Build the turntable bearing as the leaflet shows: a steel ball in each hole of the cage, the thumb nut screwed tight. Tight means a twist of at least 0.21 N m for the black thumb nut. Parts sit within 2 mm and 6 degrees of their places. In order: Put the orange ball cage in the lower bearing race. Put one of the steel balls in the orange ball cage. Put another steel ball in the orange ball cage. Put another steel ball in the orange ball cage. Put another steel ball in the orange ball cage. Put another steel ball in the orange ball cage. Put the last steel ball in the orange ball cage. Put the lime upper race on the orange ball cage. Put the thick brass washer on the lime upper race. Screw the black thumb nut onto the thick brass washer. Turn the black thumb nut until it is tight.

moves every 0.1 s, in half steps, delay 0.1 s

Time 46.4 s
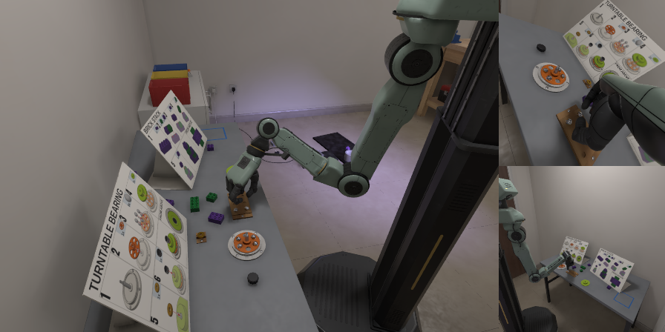C534 R495664437499600501427500431010t522536629i524577631m508552589r487548580e589645442

R500532504
R501512502500500500500
hold
hold
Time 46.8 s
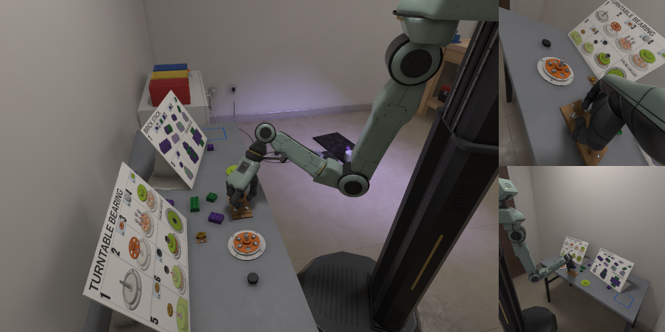C534 R495670439500600499431500428010t522536629i524577631m508552589r487548580e589645443

R505514492
R509528488
R507528491
R502522496t500501500i500498500
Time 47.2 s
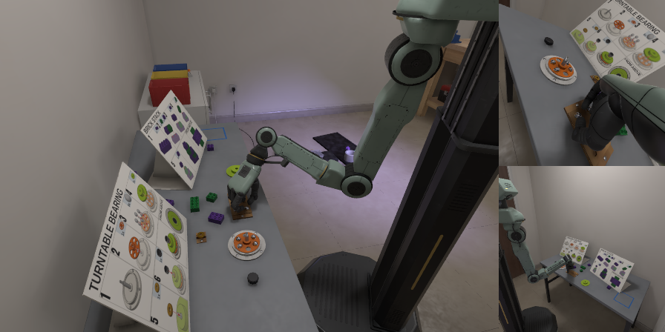C534 R497674438500600500431500428010t522536629i524577631m508552589r487548580e591646442

R500514500t500505500i500495500
R500506500
R500502500i501495500
Rt501497500i501495500
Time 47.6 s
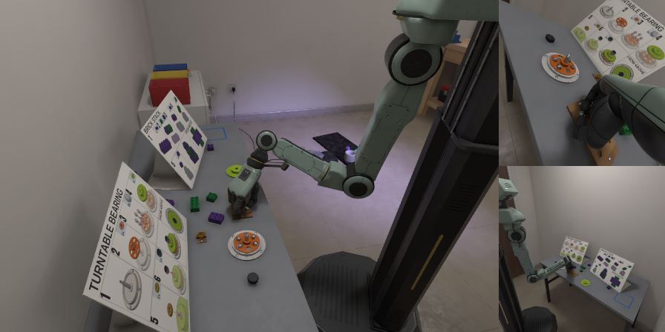C534 R497676438500600500431500428004t522539629i524572631m508552589r487548580e593646441

Ri501495500
Rt501498500i500500499
Rt500502499i500499499m500500499r500500499
Rt500504498i500498498m500500496r500500496
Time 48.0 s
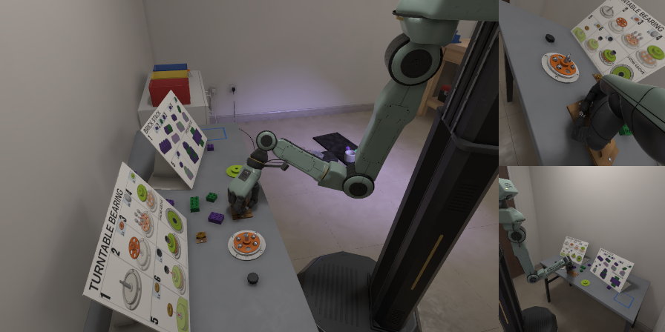C534 R497677438500600500431500428005t523537629i525569630m508552589r487548580e593646441

R500496500t500504499i500497499
R500482500i500496499m500500496r500500496
R500464500t500503499m500500496r500500497
R501444497t500504499i501496499m500500496r500500497
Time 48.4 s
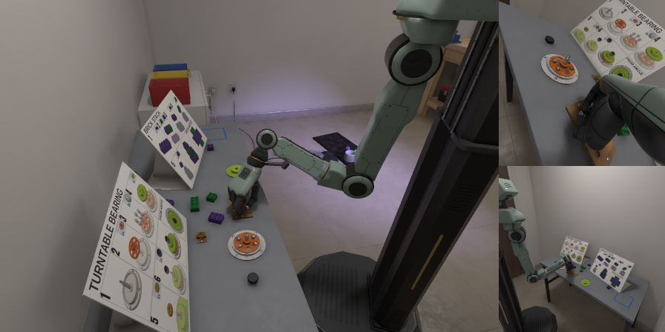C534 R497675438500600500431500428003t522538628i524568630m508552585r487548575e592646442

R501432490503504501500m500500496r500500497
R502446468509512507500m500500496r500501497
R502468445513520511500
R504486437514524512500
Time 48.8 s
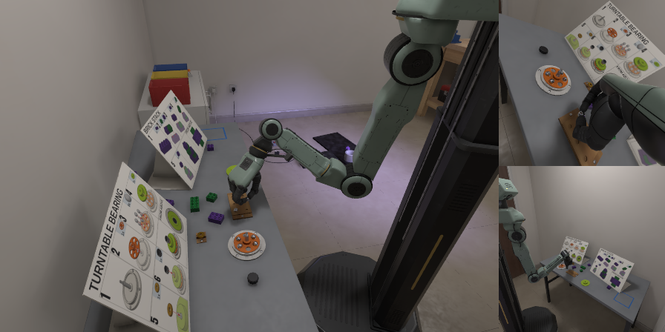C534 R497663435497600503428500431003t522539629i525568631m508553580r487549571e591646441

R504496437515524514500m500501499r500502498
R504500440516522511500
R503500442516520511500
R504500444516520511500
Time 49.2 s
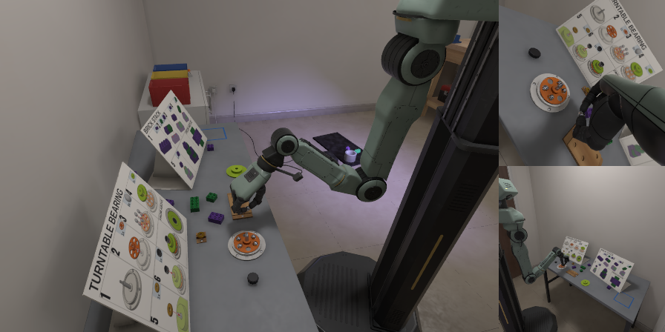C534 R497661420490598518415501447003t522539629i525568631m508553578r487551569e599646438

R504500444515520510500
R503502442514520508500
R500502442517522509500
R501502439518522508500
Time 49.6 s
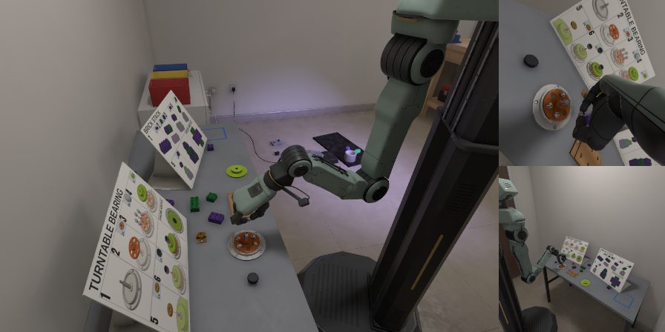C534 R498661408487594532408500462003t522539629i525568631m508553578r487551569e601646437

R500510437517522506500
R501520439519522505500
R502530457514516504500
R501538478505508501500
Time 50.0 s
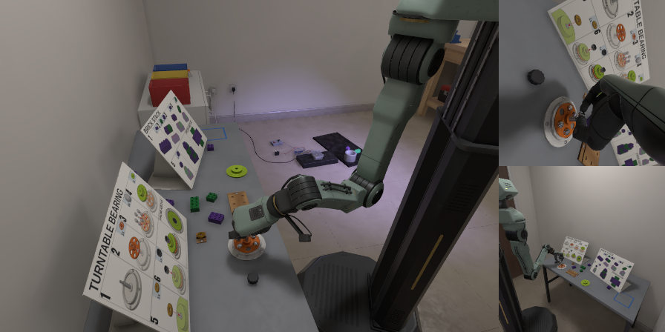C534 R498663395489588547402500478003t522539629i525568631m508553578r487551569e594646430

R499528494
R499510498500500500500
hold
hold
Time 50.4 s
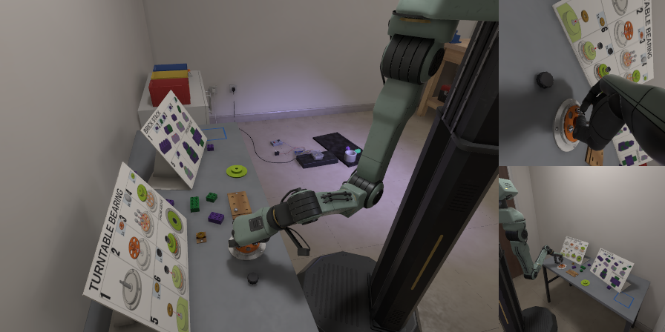C534 R498668394490587549402500480003t522539629i525568631m508553578r487551569e594646429

R501512502
R501526502
R500526500
R500518500t501503499
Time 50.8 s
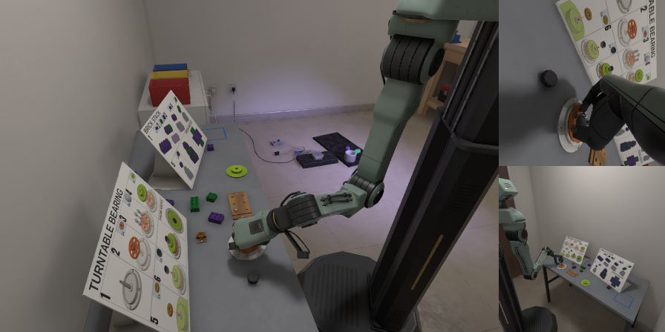C534 R498672394490587549402500480003t522539629i525568631m508553578r487551569e594646429

R500510500t500501500i500499500
R500504500t500499500i500501500
hold
Rt500499500i500501500
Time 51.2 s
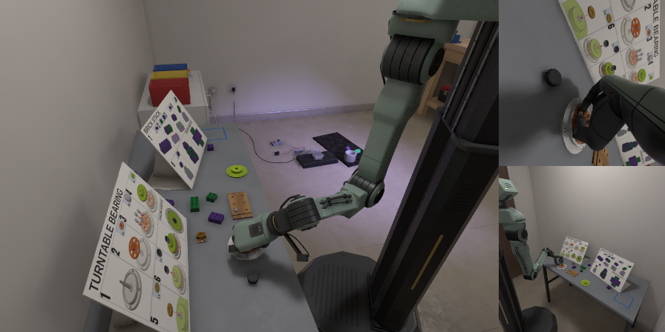C534 R498674394490587549402500480005t522538629i525569631m508553578r487551569e595646430

Rt500499500i500501500
Rt500496500i499507500m500499505r500498505
Ri499507500m500499508r500498507
Rt500499500m500499509r500498508
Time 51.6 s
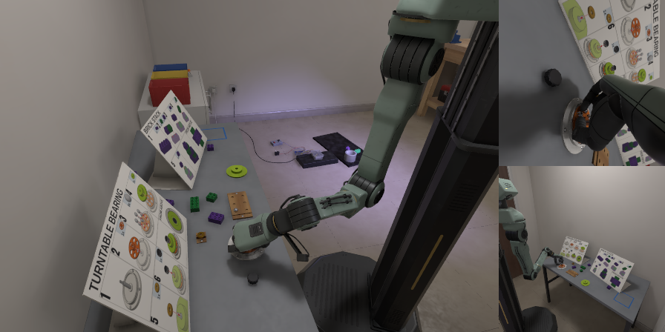C534 R498674394490587549402500480009t522535629i524573631m508553580r487550572e595646430

R499480503t500501500m500500506r500499506
R499454505t500502500m500500504
R493446532490500499500
R485456565479502496500
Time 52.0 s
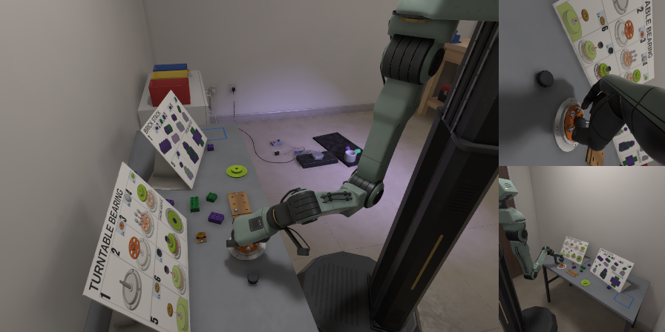C534 R498669394490587549402500480010t522535629i524576631m508552588r487548579e594646429

R481474581475502494500r500500501
R481488581475500494500
R481496578476502495500
R482498576477502497500
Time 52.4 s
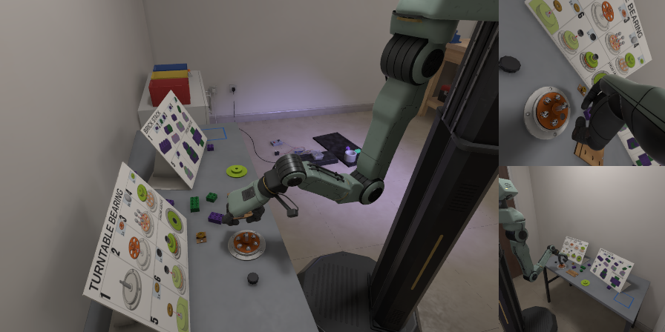C534 R494663411495595530402500481009t522536629i524576631m508552589r487548580e596646434

R482498576477502497500
R480500577477502497500
R480506577476502495500
R482512576476502495500
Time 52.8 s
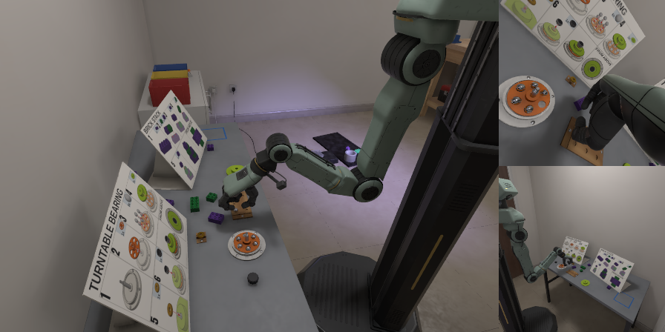C534 R491663425497599514402500482009t522536629i524576631m508552589r487548580e596646437

R486524559482502497500
R491538536490500499500
R496532516
R500514504500502500500
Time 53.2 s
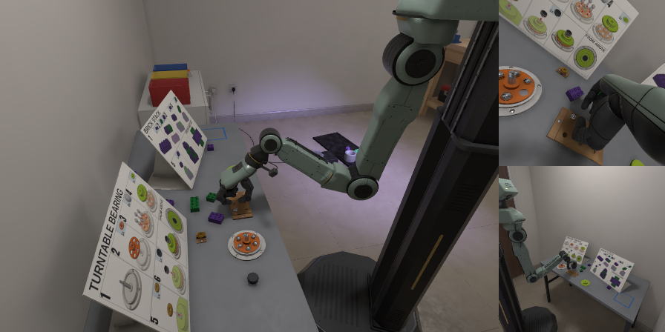C534 R487668438500600500402500482009t522536629i524576631m508552589r487548580e594646439

hold
hold
R499502498
R499516491
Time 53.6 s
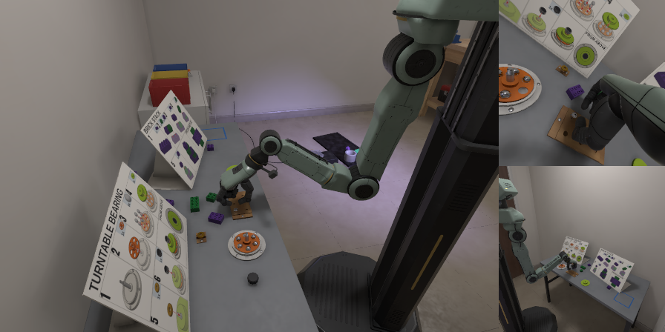C534 R487670438500600500401500483009t522536629i524576631m508552589r487548580e595646439

R499528487
R498528489
R500522496t500501500i500497500
R500514500t500504500i500494500
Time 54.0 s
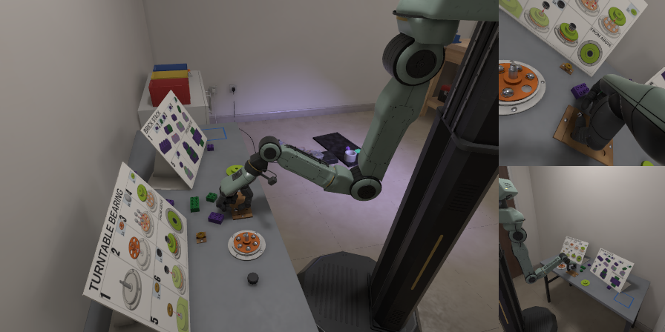C534 R487675436500600500401500483009t522536629i524576631m508552589r487548580e596646439

R500506500
Rt500501500i501494500
Rt500498500i501494500
Ri500497500
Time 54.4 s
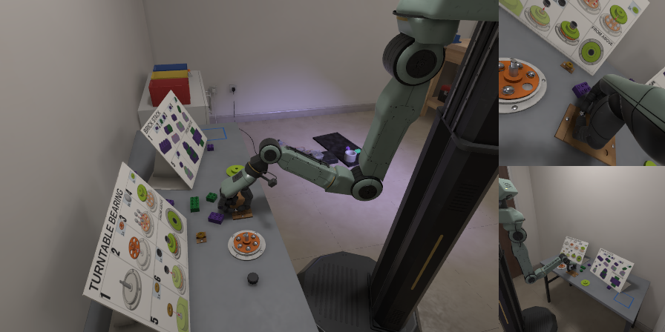C534 R487677436500600500401500483004t522538629i524570632m508552589r487548580e597646439

Rt500501498i500499498r500500499
Rt501504498i501498498m500500496r500500496
hold
R500498500t501504499i501497499m500500496r500500496
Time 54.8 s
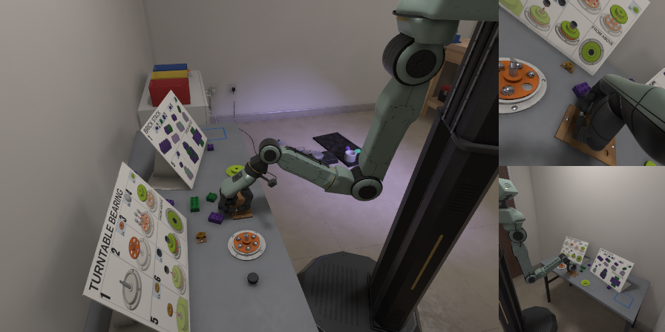C534 R487677436500600500401500483003t522538628i525568631m508552587r487549577e597646439

R500484500i500496498m500500496r500500497
R502468496t500504499m500500496r500500497
R507460477m500500496r500500497
R514462452m500500496r500501497
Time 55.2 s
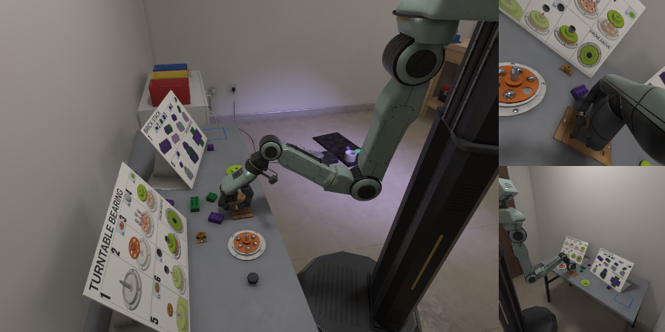C534 R488672435500600500401500483003t522538628i524568631m508552582r487549573e597646439

R519474430
R524490418t501504499i501496499m500501498r500501498
R524498416
R524502418r499501499
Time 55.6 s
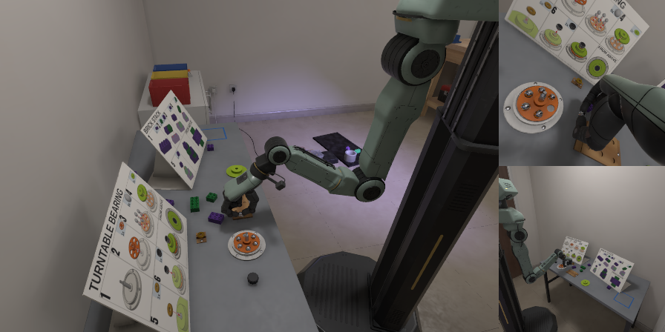C534 R492668419500600500401500483003t522539628i525568631m508553578r487550570e598646438

R519506438
R512510458
R506506478
R503502493
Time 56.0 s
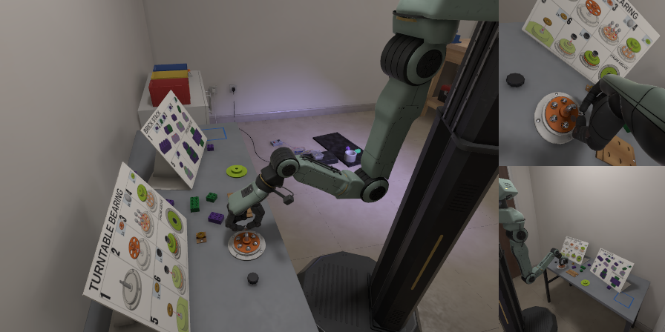C534 R496669407500600500401500483003t522539629i525568631m508553578r486550570e601646437

hold
hold
R498514501
R496526500
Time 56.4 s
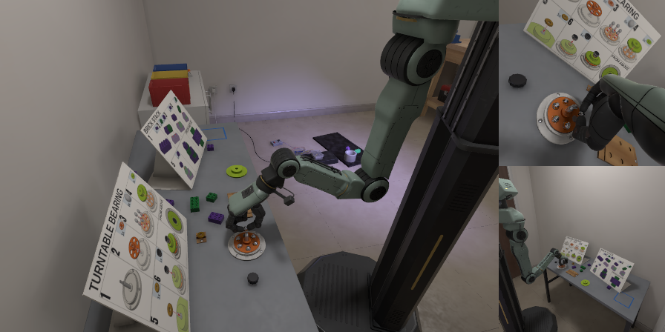C534 R496669407500600500401500483003t522539629i525568631m508553578r486550570e601646437

R497526502
R498520501t500503499i500497498
R500512500t500501500i500499500
R500504500t500499500i500501500
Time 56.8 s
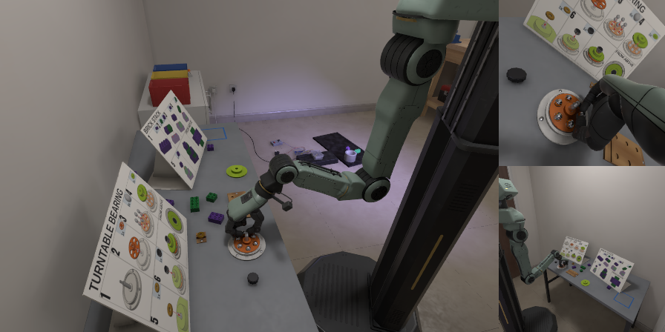C534 R495675407500600500401500483003t522538629i525568631m508553578r486551570e602646438

hold
Rt500499500i500501500
Rt500499500i500501500
Rt500496500i499507500m500499505r500499504
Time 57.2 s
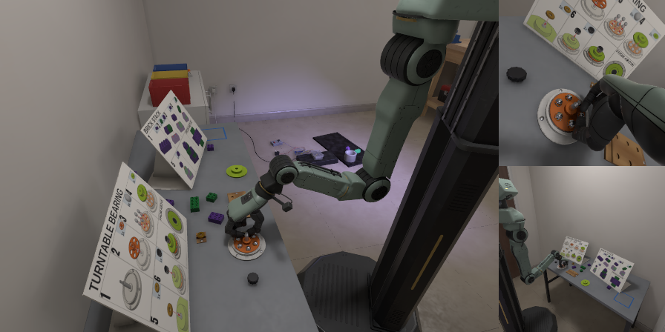C534 R495675407500600500401500483005t522537629i525569631m508553578r486551570e602646438

Ri499508499m500500507r500499506
Rt500498500i499506499m500499508r501498507
Rt500501500m500500506r501499506
R499494503t500499500i499503500m500500504
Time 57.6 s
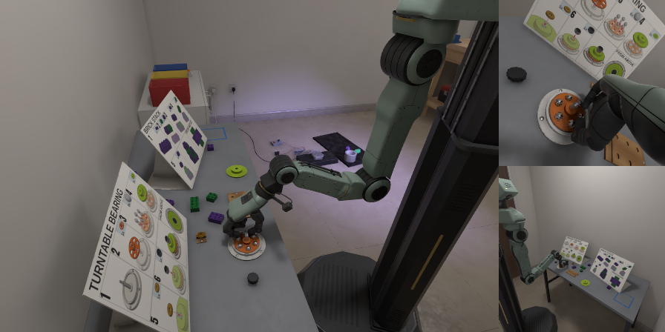C534 R495675407500600500401500483012t522534629i524577631m508552585r486549575e602646438

R499474510t500495500i499506500r500500502
R499460526500504500500t500491500i499509500
R497470558500508500500t500490502i499510500m500500501
R493484586500512500500t498490506i498510505
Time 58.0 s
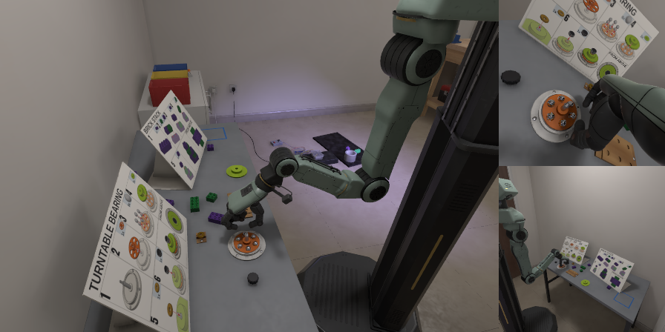C534 R495669411500600500401500485022t522527629i522585631m508552589r487548579e601646437

R493494597500514500500t499494505
R492498600502516499500i499503503
R492500600502516499500t499499500
R492498600502514499500
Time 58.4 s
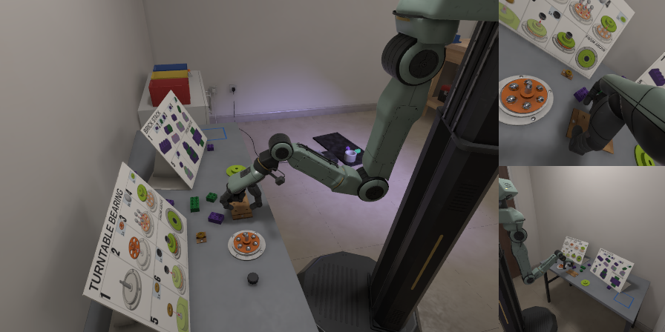C534 R493668433500600499400500496034t521520634i521593635m508552589r487548579e601646438

R493500602502514499500t500500499
R492500600503516501500t501500500
R490498601503516501500
R490498601502516499500
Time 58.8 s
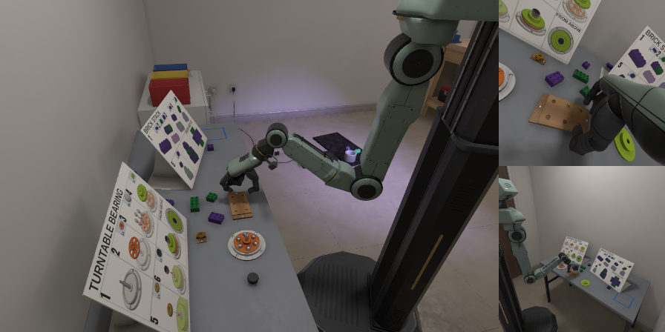C534 R491667455500600499400500507034t521520634i521593635m508552589r487548579e598646439

R490498601502516499500
R492498600503516501500
R492498600503514501500
R492498600502514499500
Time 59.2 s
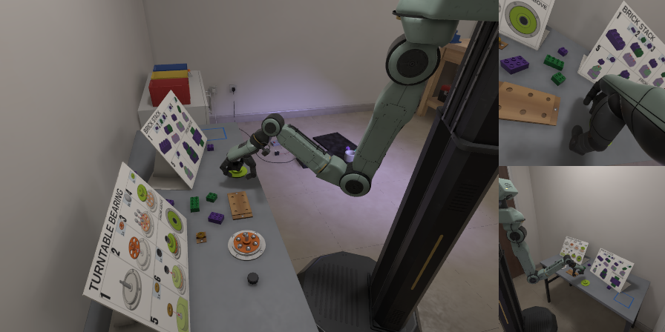C534 R490667478500600499402500519034t521520634i521593635m508552589r487548579e592646444

R491498598502516499500
R491498591503516501500
R493498571503512501500
R496498549
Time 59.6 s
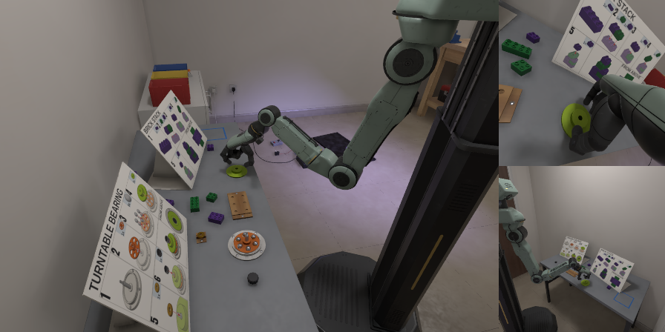C534 R488667499500600499404500529034t521520634i521593635m508552589r487548579e585644451

R499498522503502501500
R499500503
hold
hold
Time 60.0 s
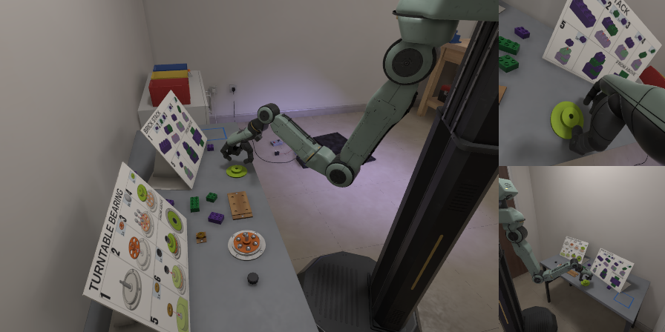C534 R487667503500600500405500531034t521520634i521593635m508552589r487548579e583643453

R496522493
R492544486
R493548488
R496538493t501502497i501498497
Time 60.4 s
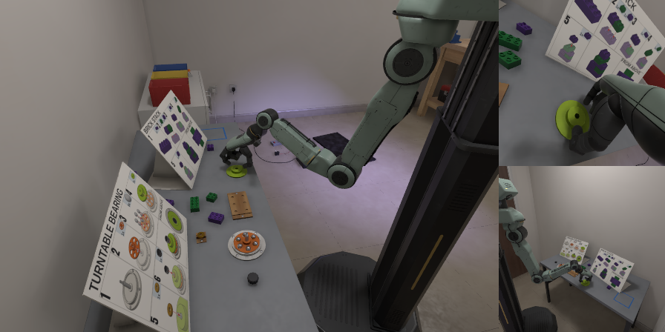C534 R486673501500600500405500531034t521520634i521593635m508552589r487548579e584644452

R499524498t501505495i501495495
R500512500
R500506500t501503497i501496498
Rt500499500i500500499
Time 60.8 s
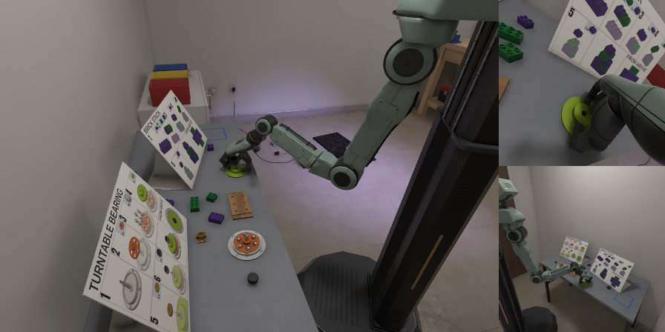C534 R486678501500600500405500531028t522524629i522588631m508552589r487548579e585644451

Rt499501500i500498499m500500499r500500499
Rt499503500i500496499m500499496r500500497
Rt500505500i501495499r500500496
Rm500500496
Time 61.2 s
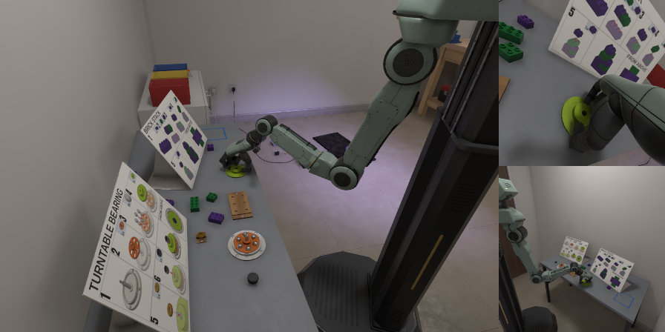C534 R486678501500600500405500531026t521524629i522587630m508552587r487548577e585644451

R500496500t501507498i501494499m500500496r500500497
R500480500m500500496r500500497
R500464496m500500496r500500497
R504452475i501493498m500500496r500501497
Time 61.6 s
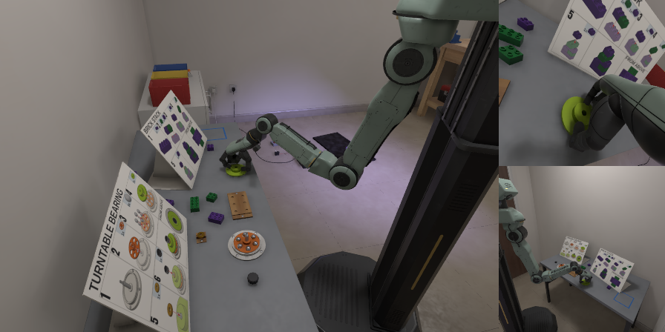C534 R486675501500600500405500531025t522526629i522587630m508552582r487548573e585644451

R507450449m500500496r500501497
R508464423
R509482406m500501498r500501497
R511492401
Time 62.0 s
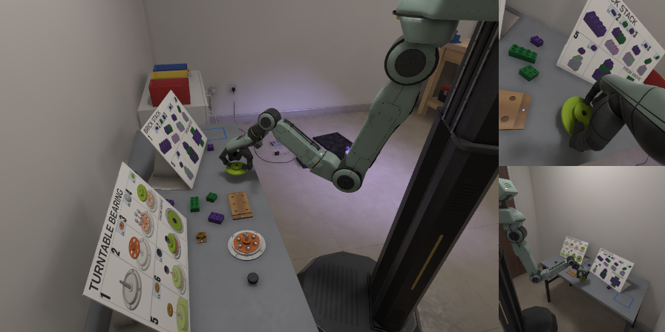C534 R488666488499600501405499531025t522525629i522587630m508552577r487549570e587645448

R511494401
R511494401m500501499r499502499
R513494400
R513494400
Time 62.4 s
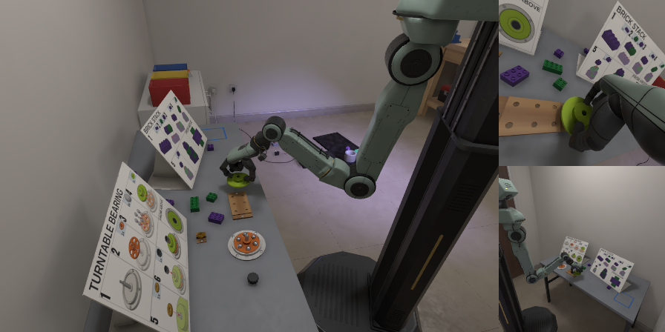C534 R490664466500600501405499531026t522525629i522587630m508553576r486551567e594646441

R511494401497500499500
R508494400
R510496399
R511494401
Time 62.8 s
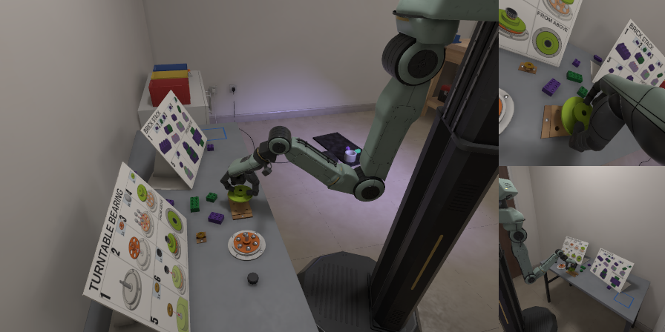C534 R493663443500600501405499532026t522525629i522587630m508554576r486552567e599646438

R511494401
R511494401
R511494401
R511494401
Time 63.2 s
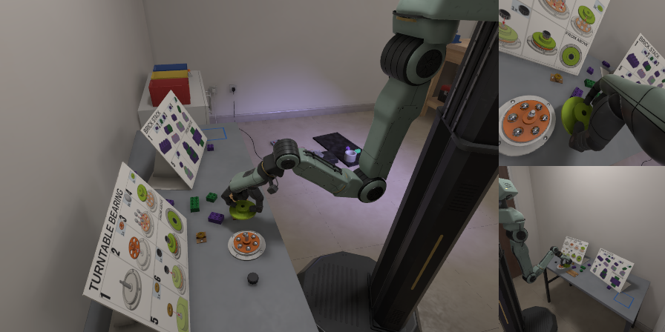C534 R495662421499600501405499532026t522525629i522587630m508554576r486552567e598646437

R511494405
R508494423
R505496446
R502498471
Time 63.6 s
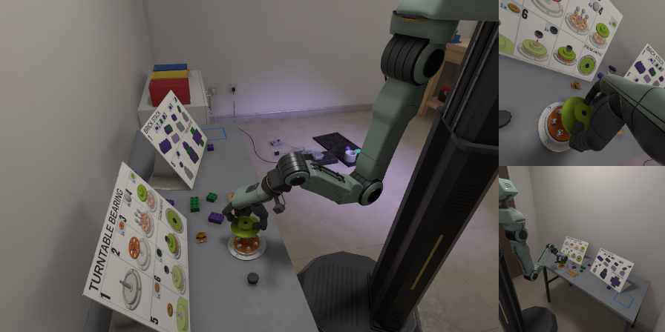C534 R497661403499600501405499532026t522525629i522587630m508554576r486552567e594646433

hold
hold
hold
R503506501
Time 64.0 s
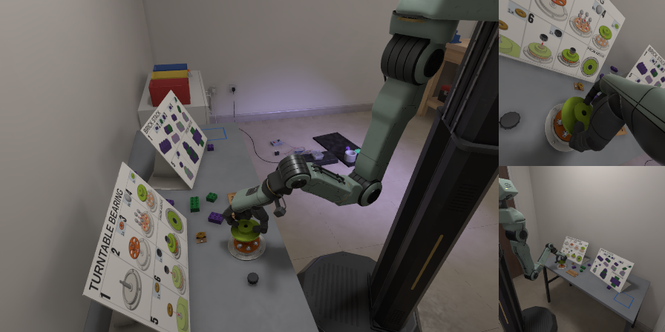C534 R498661400500600500405500531026t522525629i522587630m508554576r486552567e593646432

R505514501
R503522501
R500526500
R500528500
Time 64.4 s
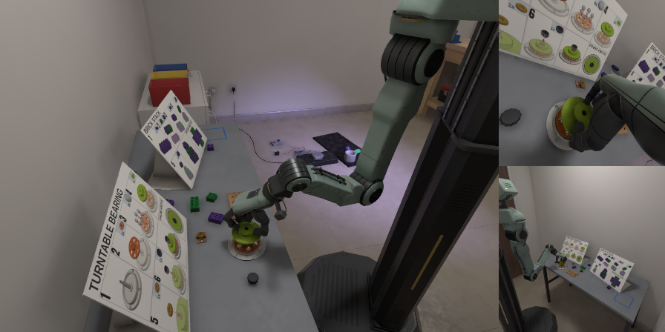C534 R498664400500600500405500531026t522525629i522587630m508554576r486552567e595646433

R500528500
R503526501
R501520502t501504499i500495499
R500510500t500501500i500498500
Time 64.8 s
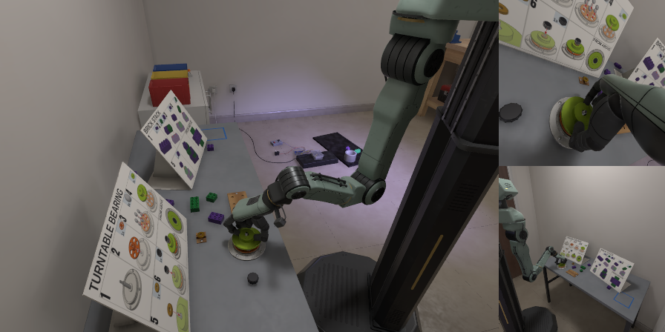C534 R498670400500600500405500531026t522525629i522587630m508554576r486552567e597646434

R500504500t499500500i500501500
R500502500t499499500
Ri500501500
Rt500498500
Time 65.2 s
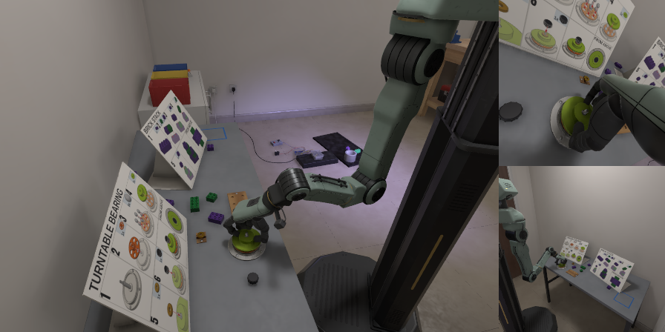C534 R498671400500600500405500531028t522524629i522589630m508554576r486552567e598646434

Rt499497502i500503502
R500496500t498497502
R500478500t499498501i499503502
R494458501500502500500t501502498i500499499m500499514r501496513
